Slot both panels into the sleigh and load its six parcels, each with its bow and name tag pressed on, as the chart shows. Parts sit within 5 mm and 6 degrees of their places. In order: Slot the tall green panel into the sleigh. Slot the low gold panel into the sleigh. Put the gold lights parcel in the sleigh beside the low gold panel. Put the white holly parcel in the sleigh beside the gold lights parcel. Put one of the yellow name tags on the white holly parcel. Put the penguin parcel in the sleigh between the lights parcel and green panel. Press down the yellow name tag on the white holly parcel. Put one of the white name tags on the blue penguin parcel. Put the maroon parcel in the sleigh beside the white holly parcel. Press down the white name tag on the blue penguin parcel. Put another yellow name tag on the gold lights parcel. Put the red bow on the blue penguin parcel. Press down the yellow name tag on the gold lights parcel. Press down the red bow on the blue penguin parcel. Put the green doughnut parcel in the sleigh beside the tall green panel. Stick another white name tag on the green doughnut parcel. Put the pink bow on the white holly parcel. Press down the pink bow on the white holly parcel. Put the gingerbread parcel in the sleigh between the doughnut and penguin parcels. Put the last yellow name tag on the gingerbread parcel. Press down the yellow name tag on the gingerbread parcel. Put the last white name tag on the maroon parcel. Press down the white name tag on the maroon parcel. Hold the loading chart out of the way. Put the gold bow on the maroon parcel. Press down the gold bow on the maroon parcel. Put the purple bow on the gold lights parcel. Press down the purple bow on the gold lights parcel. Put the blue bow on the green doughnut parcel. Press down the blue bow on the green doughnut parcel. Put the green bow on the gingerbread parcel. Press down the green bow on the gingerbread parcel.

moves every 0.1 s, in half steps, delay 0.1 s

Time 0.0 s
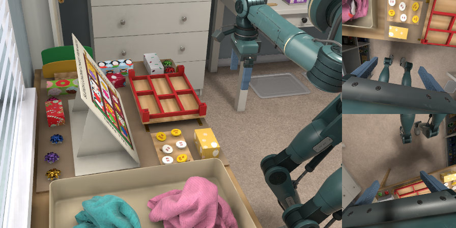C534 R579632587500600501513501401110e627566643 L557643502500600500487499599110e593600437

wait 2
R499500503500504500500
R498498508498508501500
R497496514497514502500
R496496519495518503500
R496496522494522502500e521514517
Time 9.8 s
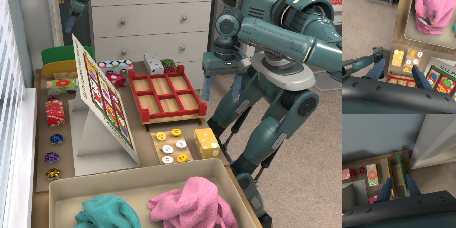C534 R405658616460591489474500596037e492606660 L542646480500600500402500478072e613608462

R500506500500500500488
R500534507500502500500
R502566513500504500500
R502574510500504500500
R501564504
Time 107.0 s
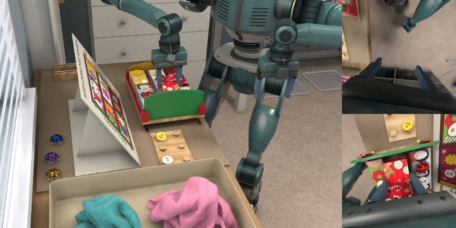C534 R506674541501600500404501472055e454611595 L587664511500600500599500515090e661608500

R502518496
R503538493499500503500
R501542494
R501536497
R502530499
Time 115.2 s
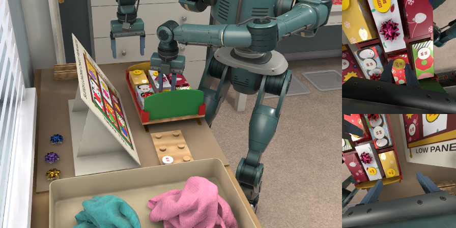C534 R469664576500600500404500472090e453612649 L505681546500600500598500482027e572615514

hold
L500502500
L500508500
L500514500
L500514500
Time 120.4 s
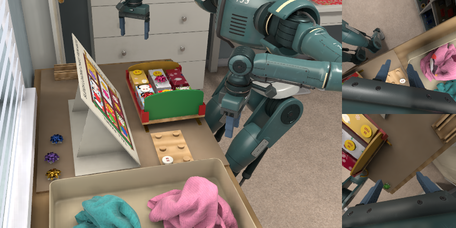C534 R472664622500600500406500534090e500612689 L547667470500600500454500411044e624613451

B515514433
B513513439
B512512445
B510510454
B509508462
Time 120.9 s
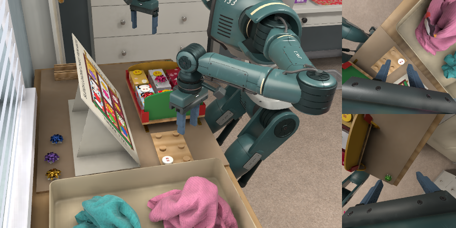C534 R480664637500600500417500556090e525612696 L518667472500600500434500425044e585613435

B507506471
B504504480
B502502490
hold
hold
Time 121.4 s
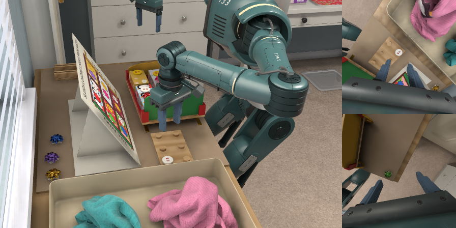C534 R484664642500600500422500562090e535612697 L507667474500600500428500431044e569613431

hold
L500504500
L500524500
L501550502
L501574502
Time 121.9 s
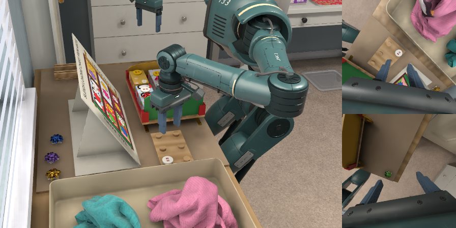C534 R484664642500600500422500562090e535612697 L508671474500600500428500431044e569613431

L501586502
L503574501
L503552501
L500526500
hold
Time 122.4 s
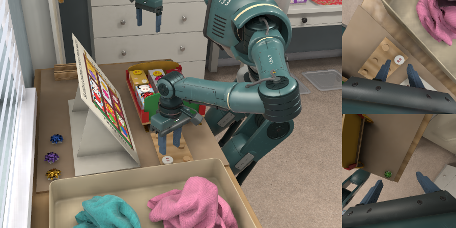C534 R484664642500600500422500562090e535612697 L508690474500600500428500431044e567616431

L500500500
hold
L500504500
L497520502
L495536503
L497538502
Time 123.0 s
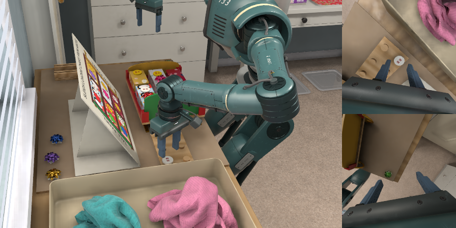C534 R484664642500600500422500562090e535612697 L507693475500600500428500431044e565616432

L497532502
L497524499
L500516500
L500510500
L500506500498500501484
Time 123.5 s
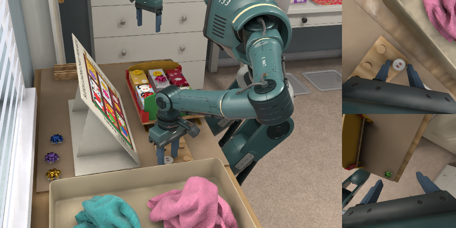C534 R484664642500600500422500562090e535612697 L507700475500600500428500431044e562618432

hold
hold
hold
R498500497497500499460 L500494500500498500500
R489504481488504496460 L500466500500494500500
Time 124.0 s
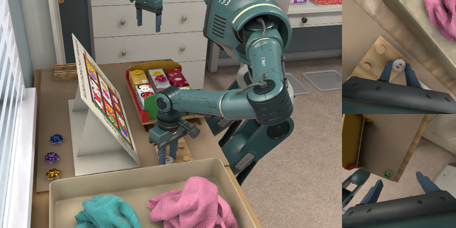C534 R484664642500600500422500562090e535612697 L507701475500600500428500430033e562618432

R478508464475508493460 L500434500500486500500
R465512446462512490460 L498406501500478500500
R458512432452512490500 L500390507500468500500
R454512427448510492500 L502398535499460498500
R454510427447508493500 L503418568501458497500
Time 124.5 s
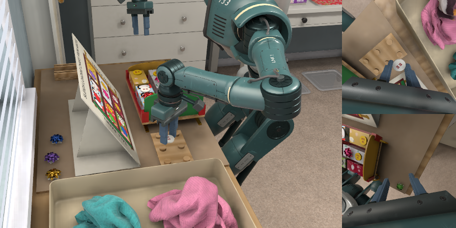C534 R476667628508594467428528564048e530613696 L507678476499600500445499417033e567615431

R453510428448506495500 L503442600499456498500
R451510429449504496500 L506460620500454500500
R449510430450502501500 L506474627500456500500e372466540
R451508432449500504500e460528477 L507484629502458499500
R452506434450496505500 L508488631500458500500
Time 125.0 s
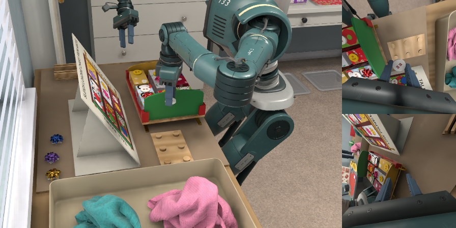C534 R463670608510567427432559544040e520618691 L508665506500600499483499401033e542611437

R451508432452494509500 L509492632503460501500
R452510434454492510500 L506498632503462501500
R454508434456490511500 L508500631502460499500
R454508434459490514500 L507504634500460500500
R455506439460488516500 L506508632501460502500
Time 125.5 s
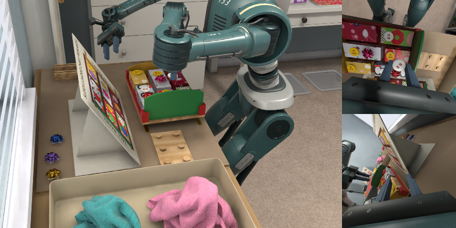C534 R450672589514529405425566510040e506632679 L509664543500600499522499402033e507605465

R455508439464484518500 L508512631503458501500e450498639
R459508441468484520500 L507518629503456501500e466502633
R466508451474486515500 L506532625503454501500e480510633
R474506467484490511500 L507544612503456501500e491524613
R487502482491496508500 L504552580501462502500e497532580
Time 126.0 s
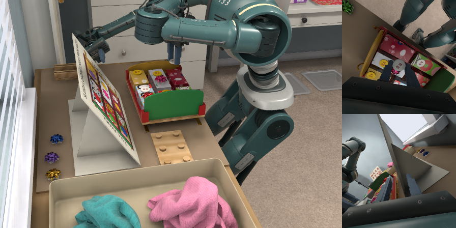C534 R440674574526502403418553479040e493646653 L511670578501600499559499419033e493605503

L502550545501472502500e500530546
L499532520503484501500e501518519
L499512506e501502504
L498502501500500500500
hold
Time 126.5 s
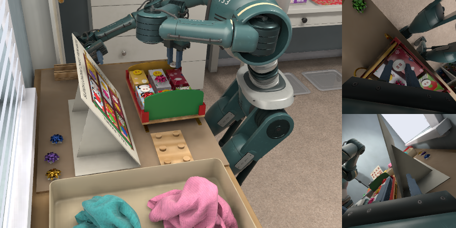C534 R439674573526500403416550477040e491647647 L511678587500600500573500431033e492611515

L499500498
L501502497
L503514498
L507526500500502500500
L506528501
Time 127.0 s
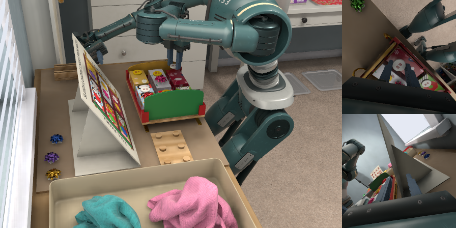C534 R439674573526500403416550478040e491647647 L512680586500600500572500431033e492611515

L503522501
L502518499
L500512500
L500506500
L500504500500500500510
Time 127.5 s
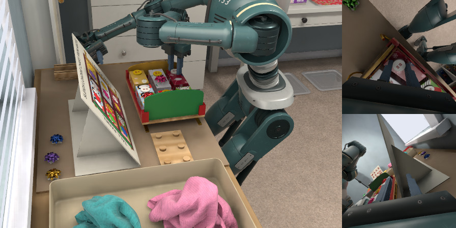C534 R439674573526500403416550478040e491647647 L512685586500600500572500430033e493614516

L500502500500500500508
hold
hold
L500498500
L500488500
L500480500500500500477
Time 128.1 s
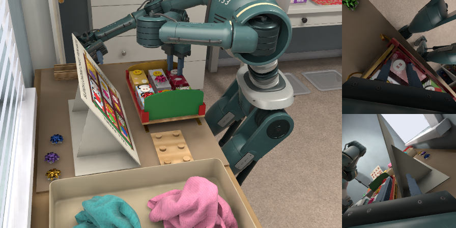C534 R439674573526500403416550478040e491647647 L512685587500600500572500430041e493615516

L500486500
hold
hold
hold
L500508500
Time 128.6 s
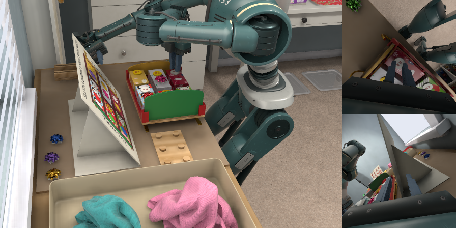C534 R439674573526500403416550478040e491647647 L512682587500600500572500430018e492613516

L500516500
L500514500
L500508500
L500510500
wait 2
R513498491500500500496 L500476500502516499500
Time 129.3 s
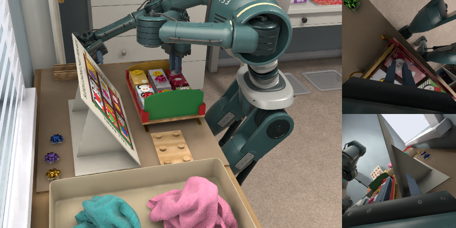C534 R439674573526500403416550478040e491647647 L512684587500600500572500430017e493614516

R527494479 L501444497502534496540
R525494466 L500426490502550496540
R515498458 L497426475504566495537
R511500463 L491444445502580492500
R508500473 L488464416500590490500
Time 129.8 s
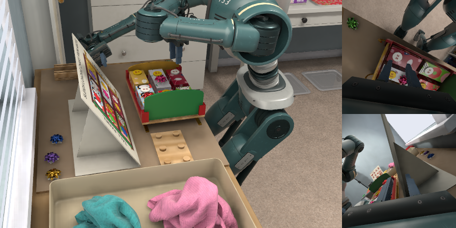C534 R444673566526500403416550478036e493648650 L512670584503600502541500409041e492608510

R503500486 L484478397500592490500
R501500494500498500464 L483486385499594488500
L483492380496594491500
L481496377494594492500
L478498374493594493500
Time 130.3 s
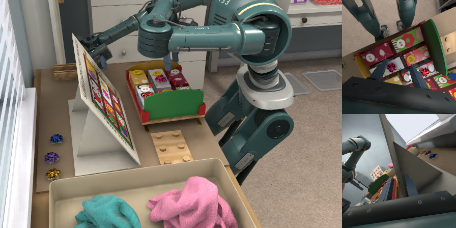C534 R445673562527500404417550477026e493649649 L508663555511599495455500411060e497608483

L478500369493594493500
L475502369491594494500
L474502367488596496500
L473504370489594498500
L474506375490592500500e597488416
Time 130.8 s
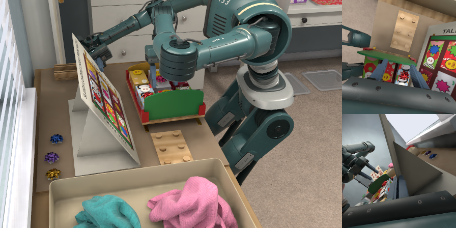C534 R445673562527500404416550477003e493649649 L503663519504598480402500480060e513609456

Re498498504 L476506381490590502500e609486419
L474506389491586504500e619504430
L475512398491584504500e624516441
L477516404493584505500
L481518423495574506500
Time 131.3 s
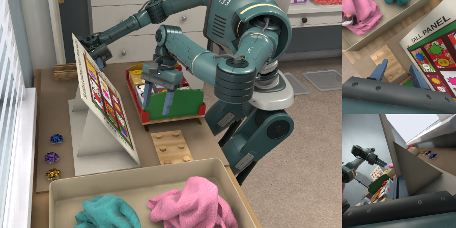C534 R445673562527500404416550477003e492648649 L496666487482596477421499561060e545609436

L487522446495560506500
L491518470495540503500
L498508490
L499502498500502500500
hold
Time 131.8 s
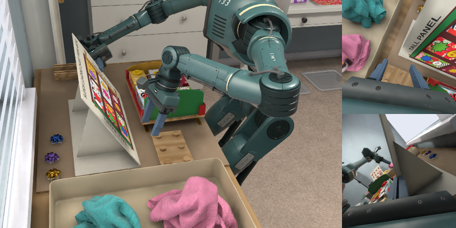C534 R445673562527500404416550477003e493649649 L493670474469594485456500590060e565613432

hold
R499500503
R499500506
R498500508
R497500509
R497500509
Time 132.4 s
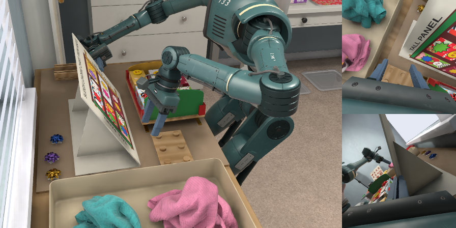C534 R444673563527500404416550477003e493648649 L493670474469594485456500590060e565613431

R497500509
R497500507
hold
hold
R499500506
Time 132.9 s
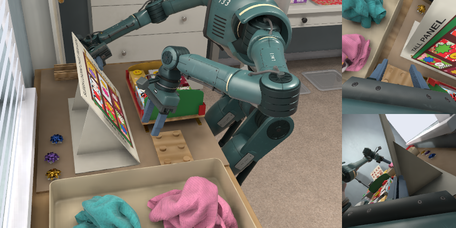C534 R444673565527500404416550477003e493648650 L493670474469594485456500590060e565613432

R497500524
R496500547
R496500571
R497500590 L497502499
R499500593 L471508493
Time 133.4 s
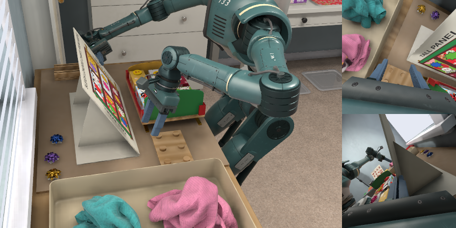C534 R443673578527500404416550477003e494648654 L493670474469594485456500590060e565613432

R503500585 L436518486
R505500567e511488526 L406528480
R505500545e508490519 L387532474
R506500533e506494513 L377534471
R504500524e504498509 L375534470
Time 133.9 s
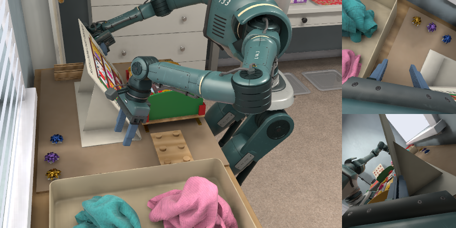C534 R444673596527500404416550477003e497645662 L470676468470594485456500590060e551613434

R502500513e501498504 L376534472
L376534472
L376534472
L381532473
L405526478
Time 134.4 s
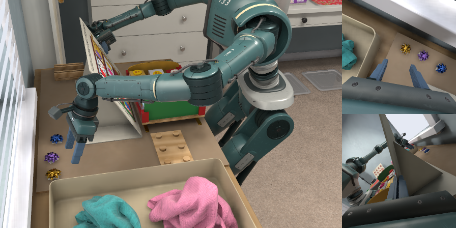C534 R444673599527500404416550477003e498645663 L436686459470594485456500590060e525617445

L432518486
L463508492
L488502496
hold
hold
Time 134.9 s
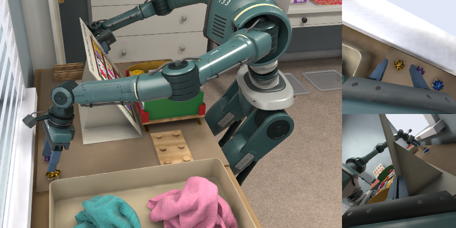C534 R444673599527500404416550477003e498645663 L423689456469594485456500590060e513621457

L499524506
L497548509
L498554508
L499544503
L501532502
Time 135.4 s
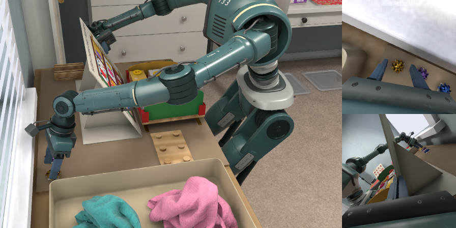C534 R444673599527500404416550477003e498645663 L423699457469594485456500590060e512625459

L501522502
L500512500
L500506500500500500477
hold
hold
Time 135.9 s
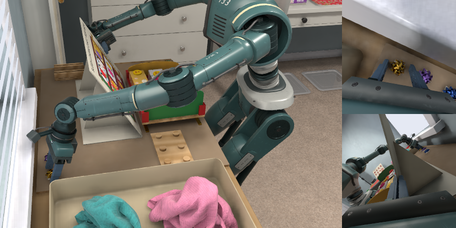C534 R444673599527500404416550477003e498645663 L423703458469594485456499590051e511628460

hold
L501504497
hold
L502498499
L502472499
L497438499
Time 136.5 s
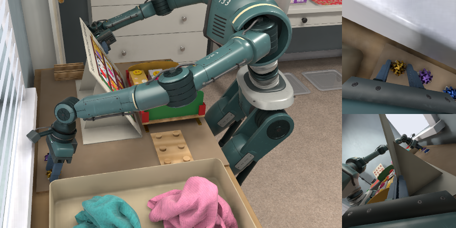C534 R444673599527500404416550477003e498645663 L423703457469594485456500590043e511628460

L497404499
L500384500
L506390501
L517408503499496498500
L553438502499486498500
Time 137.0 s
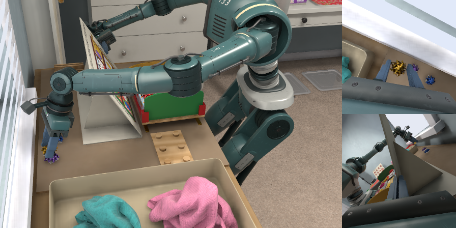C534 R444673599527500404416550477003e498645663 L424678457469594485456500590043e514616455

L589464506500476500500
L611486516500470500500
L618496530502466499500e564488456
L612498553502464499500e542490473
L600496574501464497500e516490491
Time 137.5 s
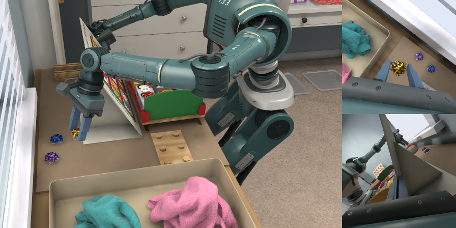C534 R444673599527500404416550477003e498645663 L448668462473594478437500578043e530610442

L590496591501464497500
L582496597502464499500
L576496603500464500500
L572496608499464498500
L567494611502466499500
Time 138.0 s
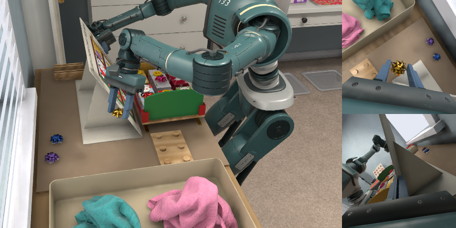C534 R444673599527500404416550477003e498645663 L472666487481594470414499552043e528608444

L564494614502466499500
L563496615502466499500e425472581
L562496618502468499500e428450596
L561494616500468500500e434454609
L560496614500466500500e442476613
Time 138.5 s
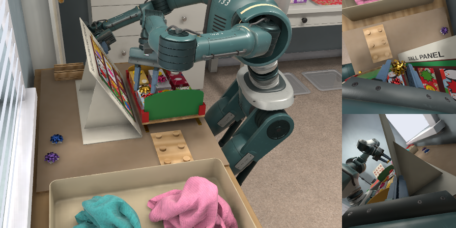C534 R444673599527500404416550477003e498645663 L489664518492594467402499522043e508602464

L559500617502464499500
L557502614502464499500
L559508617502464499500
L558514615503464501500
L556524609503462501500
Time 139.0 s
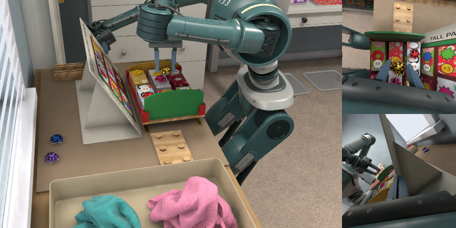C534 R444673599527500404416550477003e498645663 L505665550504594465401500488043e494600496

L552538600502460499500
L536548570502466499500
L521548541503476501500
L509530516501488502500
L501510504
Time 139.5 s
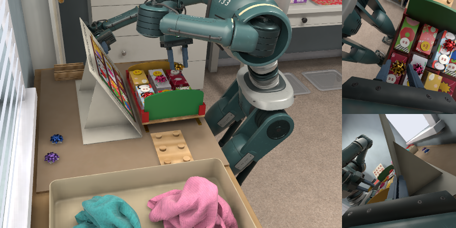C534 R444673599527500404416550477003e498645663 L516675573515594469409500458043e493608518

hold
hold
L500516500
L501530497
L502532499502498499500
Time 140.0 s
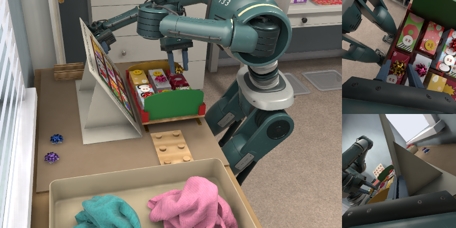C534 R444673599527500404416550477003e498645663 L516678573515594469410500456043e493609519

L500528500
L500520500500500500500
L500514500
L498508501
L498504501500500500512
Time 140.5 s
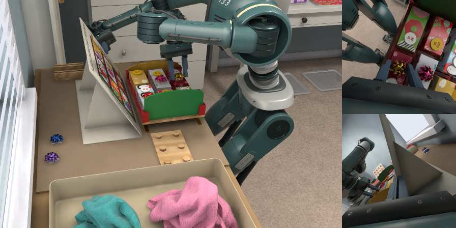C534 R444673599527500404416550477003e498645663 L516684573515594469410500456043e493613519

L500502500
hold
hold
L500498500504500502500
L498484501518500509500
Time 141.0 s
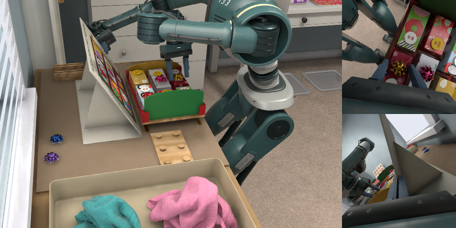C534 R444673599527500404416550477003e498645663 L516685573515594470410500456055e493613519

L496472505533500516500
L496476505540500519500
L497486507537500515460
L499492506523500508460
L499498503507500503460
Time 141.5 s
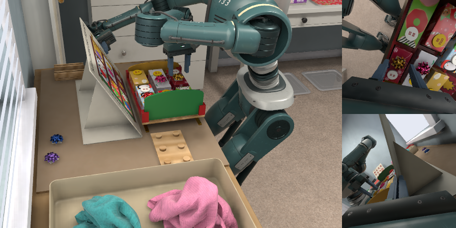C534 R444673599527500404416550477003e498645663 L516680574501600499410500456050e492609506

L500500500
L500500500500500500500
hold
hold
hold
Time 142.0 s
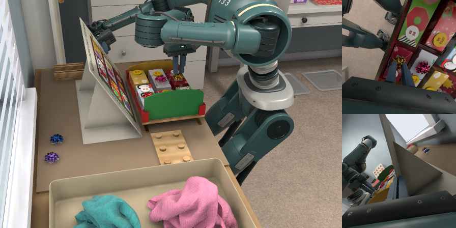C534 R444673599527500404416550477003e498645663 L515679575500600500410500456015e492609505

L502502499
L502506499
L500512500
L500514500
L500512500
hold
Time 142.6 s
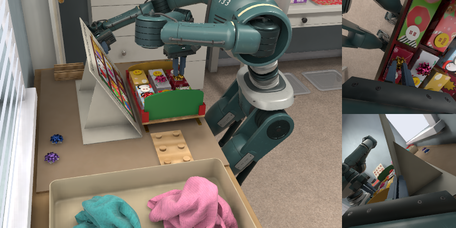C534 R444673599527500404416550477003e498645663 L515681575500600500410500456015e492610505

L500510500
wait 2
L499482491499504498500
L493452476499514498500
L480434446496532498500
L467434413491548497540
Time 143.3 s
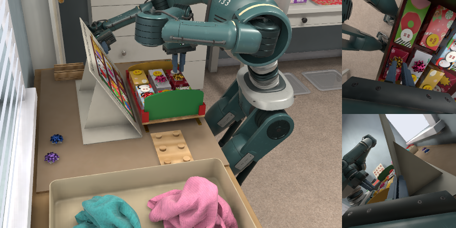C534 R444673599527500404416550477003e498645663 L514674570500600499407500464015e493607502

L460450394486560497540
L456464384484566499540
L454476381486568500535
L452484378487570502500e554486395
L450492379485570503500
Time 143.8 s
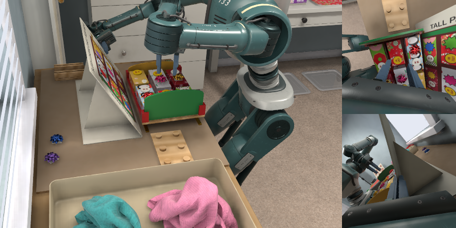C534 R444673599527500404416550477003e498645663 L503663540497599488403500523047e501600475

L447494378485570506500
L445498382488566508500
L439502384490562510500
L431506390490558510500
L424512394491554508500
